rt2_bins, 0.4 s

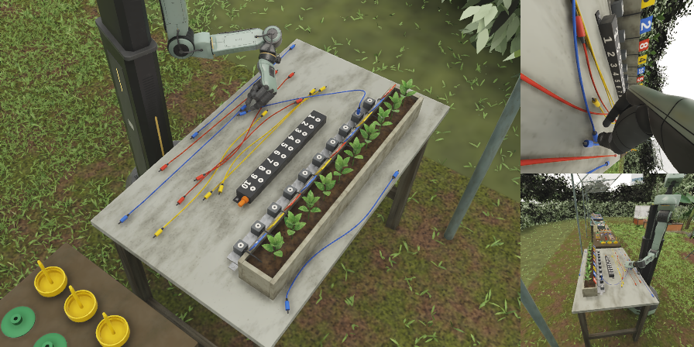R 212 -275 841, -74 7 -67, -9 -100 -1, 4, tips 19 39 149, 21 73 150, 8 52 90, -14 49 79. Base. Camera -613 -1542 2270, 36 52 -77, 83 -56 0

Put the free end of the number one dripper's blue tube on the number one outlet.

0 128 128 111 128 128 128 246 128 128 128 128 128 128 128 128 128 128 128 128 128 128 128
